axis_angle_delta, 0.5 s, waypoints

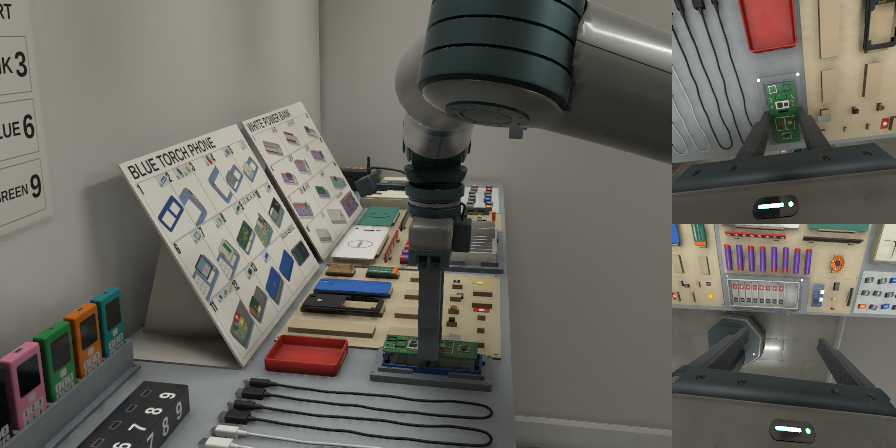R 451 -435 234, 0 0 -100, 0 -100 0, 128. L 506 173 39, 1 0 -100, 10 -99 0, 49. Base. Camera 357 997 412, 30 -92 -26, -95 -31 -1

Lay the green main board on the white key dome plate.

right position: 0.1 0.0 0.0
left position: -0.3 0.1 -1.1; rotation: 0.26 0.96 0.05 0.4; gripper: 4.6
base: 0.0 0.0 0.0
